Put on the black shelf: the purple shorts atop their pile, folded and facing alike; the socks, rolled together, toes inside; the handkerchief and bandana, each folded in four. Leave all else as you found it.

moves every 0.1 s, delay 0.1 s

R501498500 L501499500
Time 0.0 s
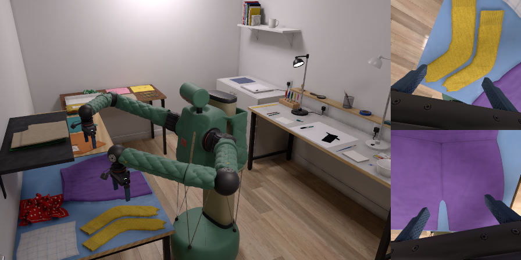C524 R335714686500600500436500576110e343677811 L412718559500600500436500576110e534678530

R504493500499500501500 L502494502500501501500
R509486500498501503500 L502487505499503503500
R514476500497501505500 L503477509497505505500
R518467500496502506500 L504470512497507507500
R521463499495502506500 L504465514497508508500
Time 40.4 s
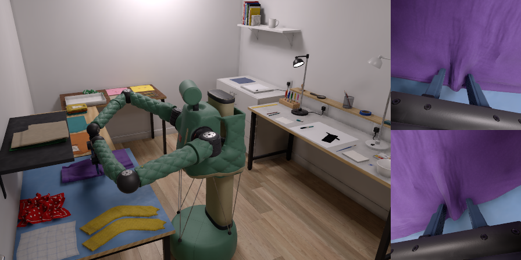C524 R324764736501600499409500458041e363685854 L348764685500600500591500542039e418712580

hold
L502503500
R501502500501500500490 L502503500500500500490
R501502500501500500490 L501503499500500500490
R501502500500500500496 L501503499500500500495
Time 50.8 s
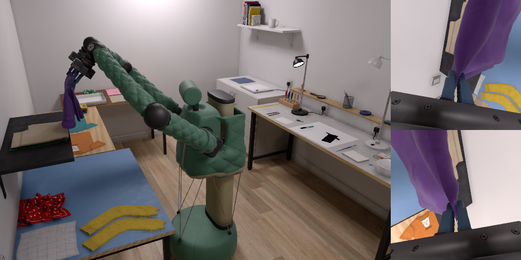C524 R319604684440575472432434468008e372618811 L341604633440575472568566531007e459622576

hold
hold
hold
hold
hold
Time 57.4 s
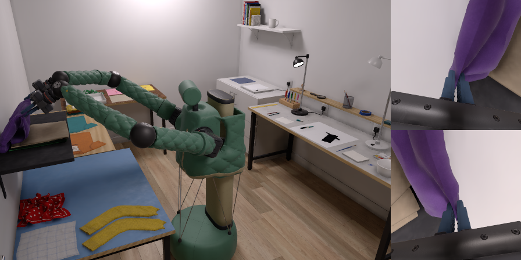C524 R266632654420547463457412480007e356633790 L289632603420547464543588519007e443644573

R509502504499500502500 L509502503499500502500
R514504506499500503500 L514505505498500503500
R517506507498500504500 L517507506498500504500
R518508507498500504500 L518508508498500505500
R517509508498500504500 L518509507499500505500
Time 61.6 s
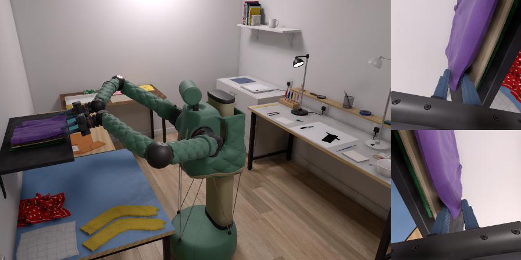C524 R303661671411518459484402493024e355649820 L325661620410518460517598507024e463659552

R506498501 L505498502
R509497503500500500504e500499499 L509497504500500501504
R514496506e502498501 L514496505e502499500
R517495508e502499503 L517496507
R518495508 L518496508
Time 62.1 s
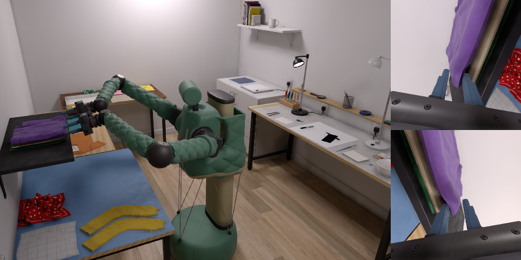C524 R307661673411518459484402493028e357648822 L329661621410518460516598507028e464658552

R517496508 L518496508500500499500
R517496507501500499500 L518496507
R518495507 L518494508501500499500
R519494507501500499500 L518494507501500498500
R518494507501500498500e504495503 L518494507
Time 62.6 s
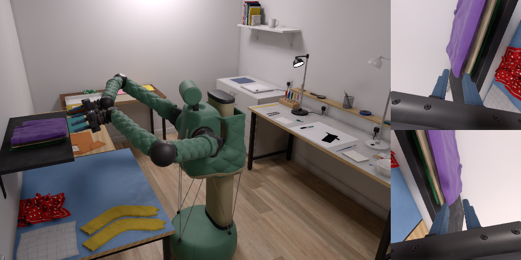C524 R316659677411519459483402492028e359647826 L339659626411519460518598508028e467656551

R514494506 L515495506501500499500e502496501
R511496504 L510496504
R506497502 L505497502
hold
L501499500
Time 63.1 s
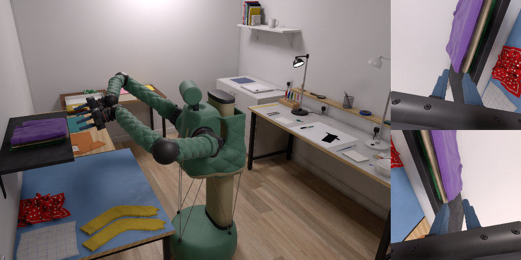C524 R321658680411521459481402491028e361644828 L344657628411521460519598509028e469653551

R501499500
hold
hold
hold
L502498500
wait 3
B500502500
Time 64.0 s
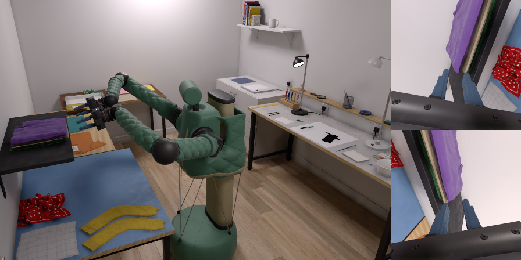C524 R321658680411521459481402491028e361644828 L344657628411521460519598509028e470653551

B500510500
B500522500
B500533499
L504499495 B500543499
L502499499500500500500 B500551500
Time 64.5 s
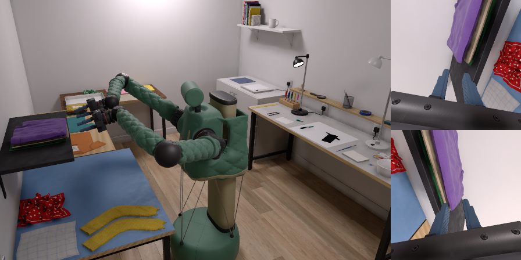C524 R325658670411521459481402491028e364644820 L348657619411521460519598509028e474653543

B500557500
B500561500
B500563500
B500564500
B500558500
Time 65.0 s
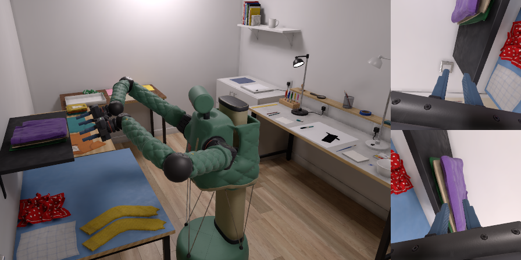C524 R339658641411521459481402491028e378644792 L362657590411521460519598508028e486653515

B500555500
B500546500
B500538500
B500527500
L500498503 B500516500
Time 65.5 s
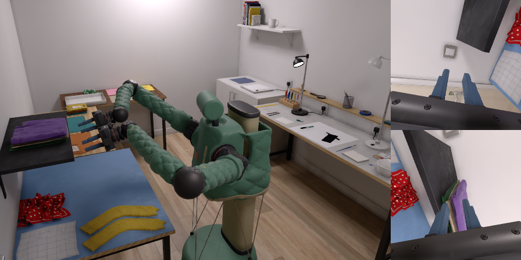C524 R350658618411521459481402491028e389644768 L372658566411521460519598509028e496653491

hold
hold
hold
hold
hold
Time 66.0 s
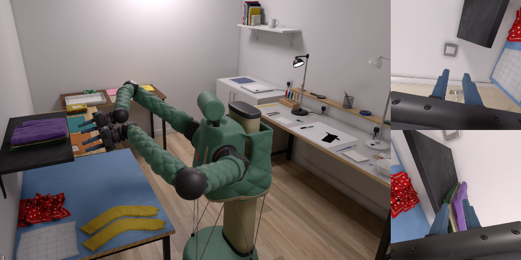C524 R350658616411521459481402491028e391644764 L373657565411521460519598508028e498653487

R507501499499501497500 L505501497503499500500
R513503500498503494500 L507503495506498499500
R521506499497505491500 L510506492509496499500
R526509498496506488503 L512507490511495499503
R528511497495506487500e496494482 L513510488512495498500
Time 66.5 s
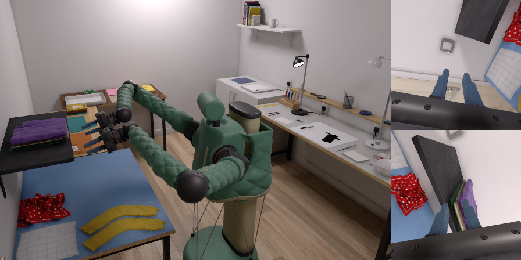C524 R357660616412529463471405496028e390643762 L376660562413526459520596519028e500655485

R528512496495507486500 L512512488512495498500
R528513495496507486500 L512512489512495498500
R528515494496506486500 L511513489512495498500
R528515493495506487500 L511515489512495498500
R529516493495507487500 L510515490512494498500e505512494
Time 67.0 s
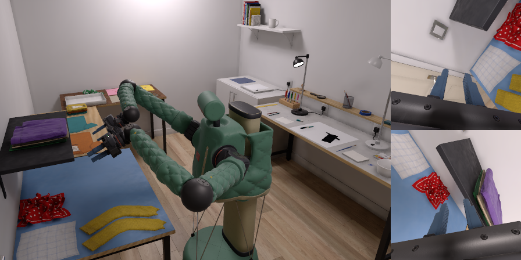C524 R371668613417548470448415509031e389640753 L382667556418539458520588542031e504661481

R528517492496507486500e493499478 L510515491513494498500e506511494
R528517491496506486503e493500478 L509516491512495498503
R528518490495506486500e492503477 L509518490512495498500
R527518489495506486500 L508518491512495498500
R526518489495507487500 L508518492512495498500
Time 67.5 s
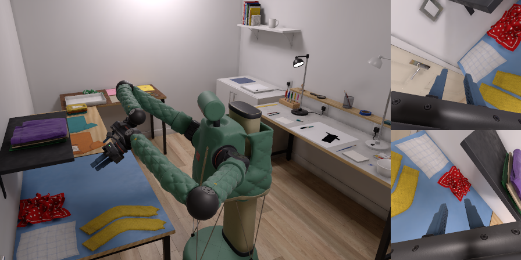C524 R386678608429565475430432523034e386638742 L387677550424551461518575563034e509667478

R527520489495507486500 L507519492513495498500
R527519488496506486500 L507519492513495498500
R527520487496506486500 L507520492512494498500
R526521486496508487500e491509474 L506520493511494498500
R525521486497509488503e493507472 L505521493511493498503
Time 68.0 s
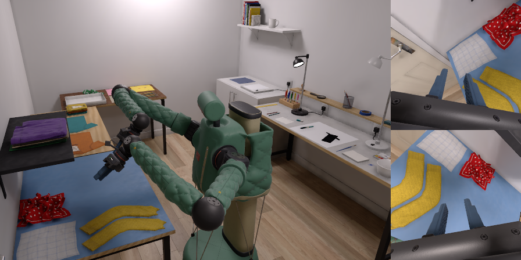C524 R400689601444580477419454537034e382642730 L390688545429562466513558581034e514675474

R527523485498510489500 L506522492511491498500
R527524483499511490500 L505524492510491498500e503512497
R526525482499512490500 L504525492510490498500
R526527481499512491500 L504527492510490497500
R527529480500512491500 L503529492509490497500
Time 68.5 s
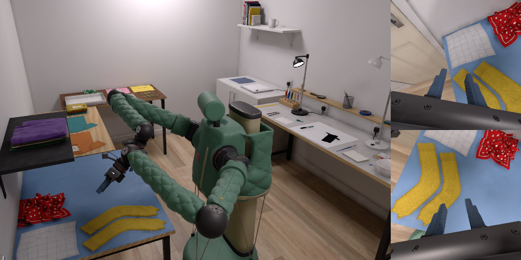C524 R414703591457589485422471555037e379644712 L393702540437571469499540592037e517682472

R527530479500512490500 L502529492509490498500
R526529479499512491500e497517461 L502529492509491498500
R526530478499511491500e498519461 L502530493509491498500
R526530477499511491500e498522461 L501530494509491499500
R525530478499511491503 L500531494509491498503
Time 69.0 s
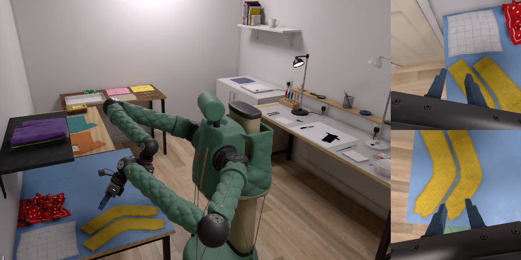C524 R428720579470595493432484572037e378651690 L393719535446579471484524596037e518691471

R524530477499511491500 L500531493508491498500e502515498
R522530477499510492500 L500530494508492498500
R523531476499510492500 L500531495508492498500
R522530476500509492500 L499531494508492498500
R522530476499509492500 L498530494508492499500
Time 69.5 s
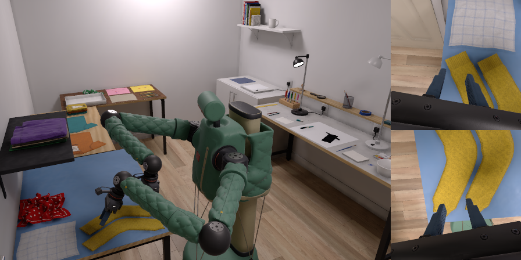C524 R441737566484599497446494584040e378664671 L393737531453585476469510595040e519699470

R521529476499509493500e504527471 L498529495507493499500e500515501
R517524480499508494500 L499524497506494499500e500510500
R512516486499506496500 L499517499504495499500e497509501
R507508494 L500508500
L500500501501500500500
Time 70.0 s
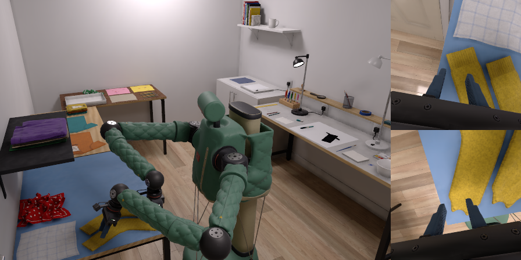C524 R450751555495600498458499591040e380675657 L392751528457588480458500591040e520705470

R501498502500500500500
L501498501500500500500
R500499501 L500499501
R500502500 L497502500
R501506500 L495506499
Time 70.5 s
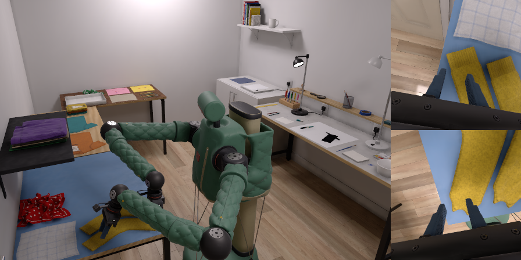C524 R450751555495600498458499591040e380676657 L392751528457588481458499591040e520705469

R501512500 L493512497
R501517500 L491516496
R501519500 L492518497
R501520500 L495517499
R501516501 L498513500
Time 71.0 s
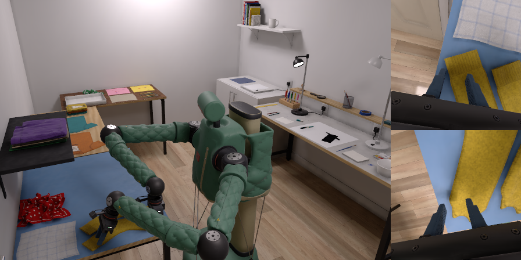C524 R450760554495600498458499591040e380680655 L388759526457588481458499591040e518709470

R501511501 L499509500
R501505501
L500500501
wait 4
R500499502
R500500502 L500499501
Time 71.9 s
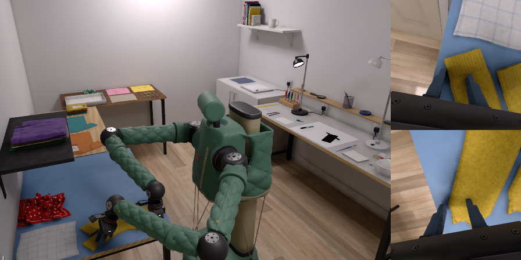C524 R450764554495600498458499591040e380684654 L387763526457588481458499591040e518711470

R501501501 L500500501
L500500501
R500500501 L499500501
R500501501 L499500501
R500501501500500500487 L500500501500500500487
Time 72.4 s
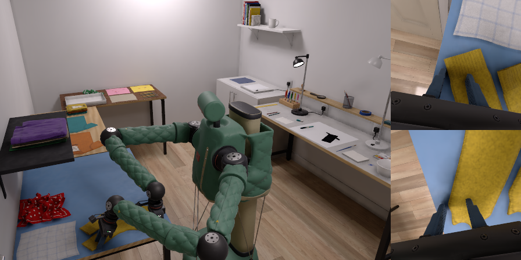C524 R450765554495600498458499591040e380684654 L387764526457588481458499591040e517711470

hold
hold
hold
L500501501
hold
R500500501499500500490 L500501501499500500490
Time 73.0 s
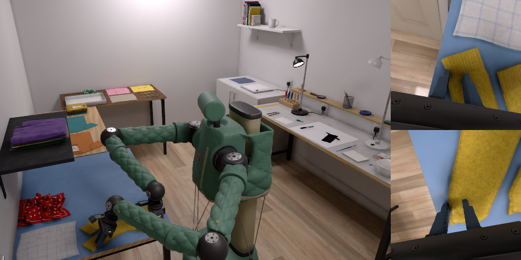C524 R450765554495600499458499591027e380684654 L387764526457588481458499591027e518712470

R500501501499500500490 L500501501499500500490
R501501501500500500496 L501501501500500499496
hold
hold
hold
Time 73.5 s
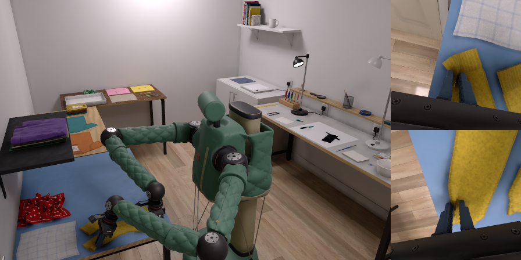C524 R450765554495600499458499591013e380684654 L386764526457588481458499591013e517712471

R500500501499500500493 L500501501499500500494
R500500501499500500493 L500501501499500500494
L501501501500500500495
hold
R501501501
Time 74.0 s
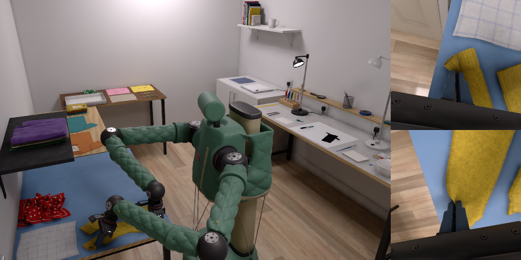C524 R450765554495600498458499591004e380685654 L386764526457588481458499591003e517712471

L500501501
hold
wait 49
R500495502 L500495502
R499488503 L500488504
R498479506499500499495 L499479507
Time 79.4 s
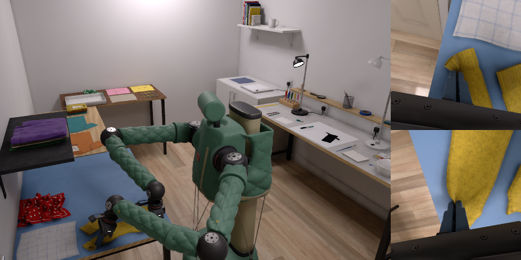C524 R450764554495600498458499591003e380684655 L386763526457588481458499591002e517711471

R498473508 L499473509499500499500
R497471510 L498471510
R496471510 L497471510e490489502
R497471510e498486511 L496472509
R496472510 L496472510
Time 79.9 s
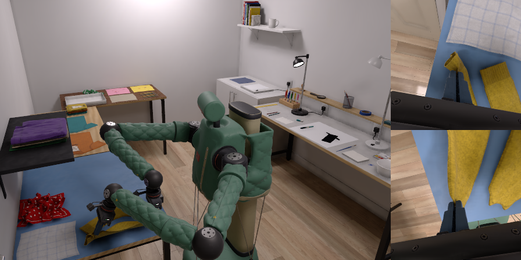C524 R448750558496600497458501591003e378678661 L385749530458588480458500591002e513706471

R496473511 L495472512
R495474513 L495474514
R494476516 L494475515
R493477518 L493476518
R493478519 L492478520
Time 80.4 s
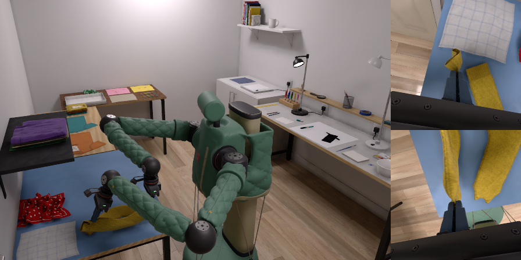C524 R445737565496600497458501591003e377670669 L382736536458589480458500591002e507700473

R492480520 L492480521
R491483522 L491482522e479492509
R491485523 L490484523
R490488525e495497526 L490487525
R490492526 L489491526
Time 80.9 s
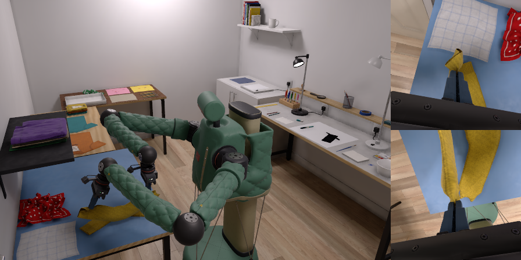C524 R440728576496600497458501591003e374666681 L377727548458589480458500591002e496695478

R489495527501501500500 L489495526501500501500
R489497528502500501500 L489497528502500501500
R489498527502500501500 L489498527502500501500
R489498527502500501500 L489498527502500501500e477500514
R488498527502500501500 L489498528
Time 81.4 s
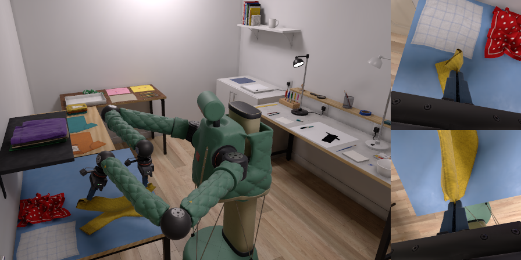C524 R434726590495600500458498591003e372665696 L370725562457589483458498591002e484694484

R489499527502500501500 L489498528502500501500
R489500528502500501500e498503528 L489500528502500502500
R489502527503500501500 L489502526503500502500
R490507525504500501500 L489507525503500502500
R491513522504500502500 L491512523504500502500
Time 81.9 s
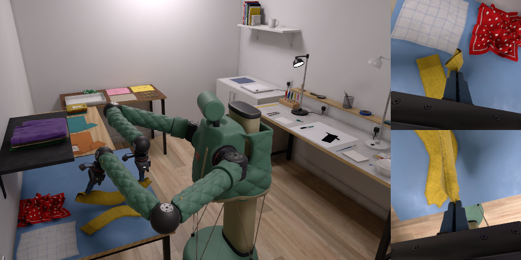C524 R427727605493600504458493591003e371665711 L364726576455588486458493591002e473695491

R496518512505500503500 L496518512505500502500
R501521500507500503500 L501521500507500503500
R506522489508500503500 L506522490507501504500e518523487
R508521485507500504500 L508522486507501504500e522523485
R509520485506500504500 L508520484507500503500e522522486
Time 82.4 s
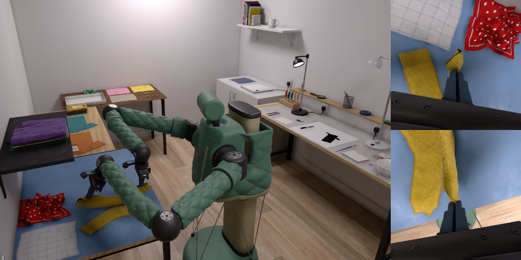C524 R426738606488598515459481589003e370667707 L363737578450587495459482589002e474703490

R508520485506500503500 L509520485507500503500e524525486
R507516484506500503500 L508516485507500503500e524520487
R509517484506500503500 L508516484507500503500
R508513487505500502500 L507513486505500502500
R505508490504500502500 L505508490503500502500
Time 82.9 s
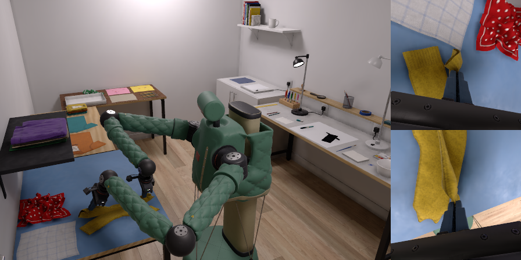C524 R431749597482595526460469586003e372670687 L367747569446584506460468586002e488713482

R503503496 L503503497
hold
hold
L500498501
hold
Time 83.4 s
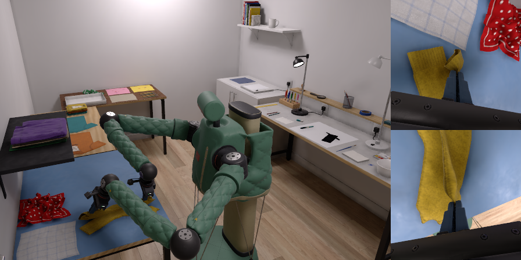C524 R431750595481594529461466585003e373670681 L368749567445583507461466586002e492716480

hold
L500499501
L499499501
hold
R500499501
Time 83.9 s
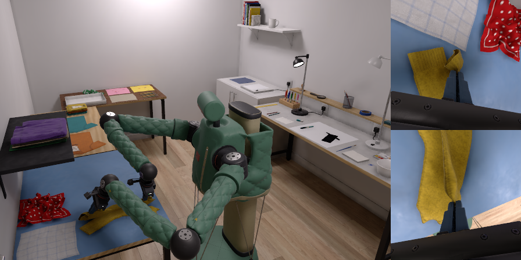C524 R432750595481594529461466585003e373670681 L368749566445583507461466586002e492716480

hold
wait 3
R502501498501500501500 L502501498502500501500
R504504494503500501500 L504504494503500501500
R506507489505500502500 L506507490505500502500
R507510486506500503500e508503469 L507509487506500503500
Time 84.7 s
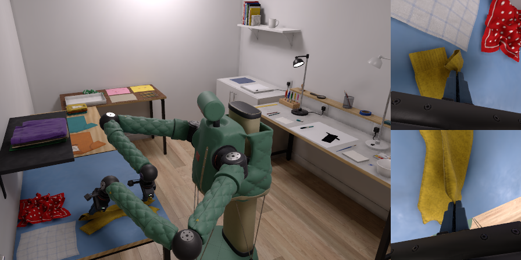C524 R432752593480593531461463584003e375671675 L369751564444582510461463584002e497718478

R508510485506500503500e510502467 L507510486506500503500
R508510485506500503500e513494466 L507510486506500503500
R508511486505500502500e516487467 L507510486505500502500
R508510486503500502500e515493470 L508510486504500502500
R506508489502500502500e509503478 L507509489503500502500
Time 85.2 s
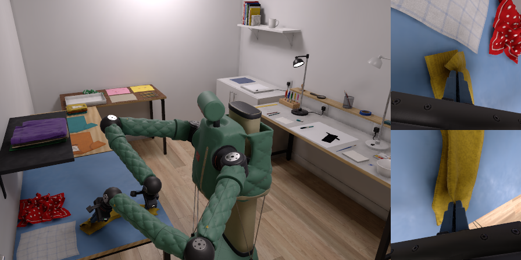C524 R436758585476588541463453580003e381667661 L372756557440578518463454580002e507723475

R504506492502500501510e505508484 L504506492502500501510
R503502496 L502501496
R501498498500500500522 L502498498500500500518
R501495498 L502495499
R502495498500500500504 L502494498500500500504
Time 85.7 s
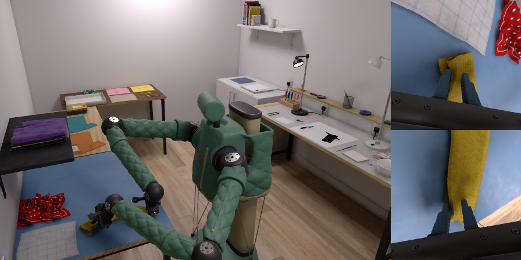C524 R438760581475587543464450579025e384667654 L374759553439577520464450579024e513724473

R503494497 L502494497
R503494497 L502494497
hold
hold
hold
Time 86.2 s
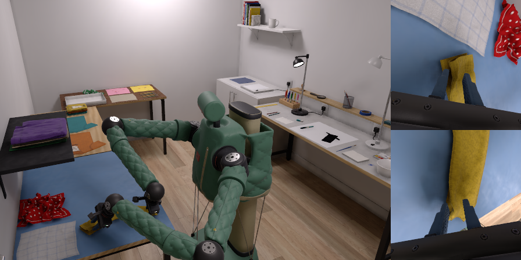C524 R439758579475587543464450579029e385666652 L375757551439577520464450579028e514724473

hold
L501498501
R500499501
L501498502
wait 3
R503491497497500499503 L504492497498500500500
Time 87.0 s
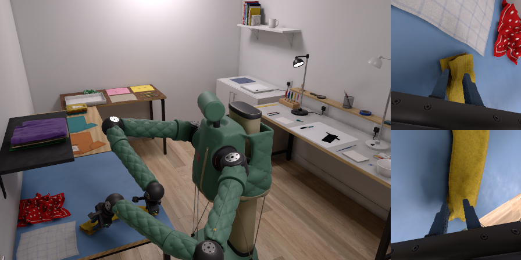C524 R439758579475587543464450579029e385666652 L375757551439577520464450579028e514724473

R505483492495500498507 L507484493497500499503
R506475489492500497500 L512477488495501498500e506483496
R507473488490499495500 L515474485493502497500e508480495
R505479492491497495500 L516476485492506497500
R502488498494494496500 L514482488493511497500
